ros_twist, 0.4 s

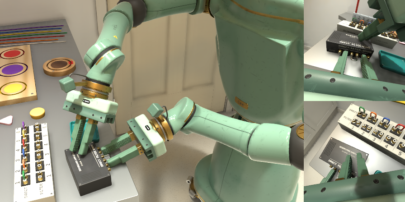R 741 46 850, 51 31 -80, 52 -85 1, 14. L 681 75 818, 96 -12 -26, -12 -99 0, 34. Camera 894 588 1349, -44 -70 -57, -85 53 1

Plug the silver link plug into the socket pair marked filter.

right_twist: {linear: {x: -0.007, y: -0.004, z: 0.080}, angular: {x: 0.00, y: 0.00, z: 0.00}}
right_gripper: {position: 0.014}
left_twist: {linear: {x: -0.078, y: 0.009, z: 0.030}, angular: {x: 0.00, y: 0.00, z: 0.00}}
left_gripper: {position: 0.034}
